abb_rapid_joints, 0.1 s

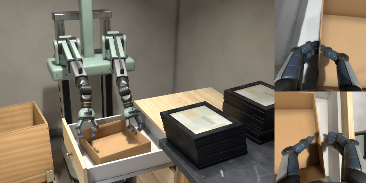R joints 2 79 159 -9 -47 87, 747 -215 125, 52 -14 -84, 4 -98 19, 42, tips 0 -30 146, 12 29 147, -12 29 147. L joints -13 75 169 -16 -46 120, 730 73 73, 51 8 -85, 15 -99 0, 0, tips 0 6 143, 12 -9 145, -12 -9 145. Torso joints 627. Camera 2208 -540 1023, -85 35 -40, 39 92 0
T_ROB_R: MoveAbsJ [2.1,79.0,159.2,-9.0,-47.2,86.7], vmax, fine, tool0;
T_ROB_R: g_MoveTo 42.1;
T_ROB_R: Set_thumb [0.0,-30.1,145.5];
T_ROB_R: Set_index [11.5,28.8,146.6];
T_ROB_R: Set_middle [-11.5,29.2,146.6];
T_ROB_L: MoveAbsJ [-12.9,74.5,169.3,-16.3,-46.3,119.9], vmax, fine, tool0;
T_ROB_L: g_MoveTo 0.0;
T_ROB_L: Set_thumb [0.0,5.8,143.5];
T_ROB_L: Set_index [11.5,-8.9,145.3];
T_ROB_L: Set_middle [-11.5,-9.4,145.5];
Set_torso [626.7];

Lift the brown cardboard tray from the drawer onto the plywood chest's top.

T_ROB_R: MoveAbsJ [2.1,78.7,160.6,-9.2,-46.9,87.1], vmax, fine, tool0;
T_ROB_R: g_MoveTo 40.3;
T_ROB_R: Set_thumb [0.0,-27.6,145.6];
T_ROB_R: Set_index [11.5,26.3,146.6];
T_ROB_R: Set_middle [-11.5,26.6,146.7];
T_ROB_L: Set_thumb [0.0,-16.8,129.7];
T_ROB_L: Set_index [11.5,9.3,136.2];
T_ROB_L: Set_middle [-11.5,9.2,136.2];
